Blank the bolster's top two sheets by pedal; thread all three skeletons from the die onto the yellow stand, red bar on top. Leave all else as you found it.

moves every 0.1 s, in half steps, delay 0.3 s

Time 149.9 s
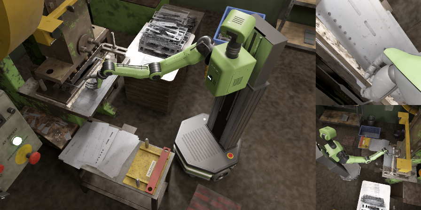C553 R394788515404524513523597497020t515530624i521564626m504564625r488564622e501772522

hold
R490502500t500504500i500493499m500496500r500495500
R480506501500500502500
R477508502500498502500t500504500i500494499m500496500r500494500
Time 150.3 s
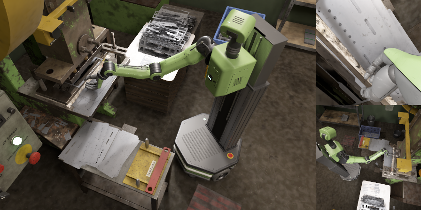C553 R394788515403522511522598498020t515530624i521564626m504564625r488564622e501773522

R479506503500498502500t500503500i500496500m500496500r500494500
R487502502t500503500i500496500m500496500r500494500
R496500499t500503500i500496500m500495500r500494500
Rt500504500i500496500m500495500r500495500
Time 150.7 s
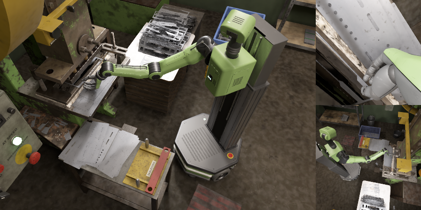C553 R390790515403521511521598497011t515533624i521558625m504560625r488559622e500770521

Rt500504500i500496500m500495500
Rt500504500m500496500
Rt499500500i500499500m499500500r500498499
Rt501511496i499494497m500498498r500497499
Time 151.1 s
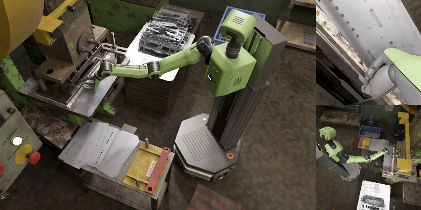C553 R389790515403521510521598497001t515538624i521553625m504554625r487552622e499769521

R500498500t502522490i499488494m500494496
R502488500506494499500t504529486i499483492m501492496r501496498
R504478501513488498500m501492496r501495498
R508474501513488496500i499483492r501496498
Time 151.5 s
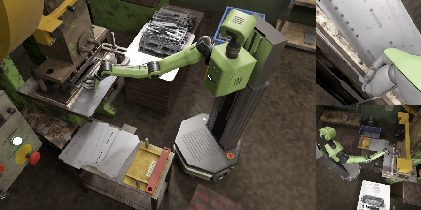C553 R389790515403521510521598497000t515540624i521551625m504552625r487549622e499769521

R512472500513488496500i502481491r500499500
R523472498509492497500m500492496
R537474496506496499500t502525487r500499500
R556474495506498501500
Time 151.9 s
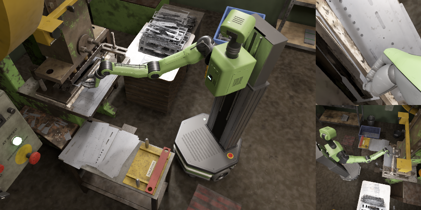C553 R390786515403522505522597505000t515542623i518552625m504551625r488546620e499769521

R572476494504498501500
R583482490504498499500m501495497
R587488489
R585492492502498498500
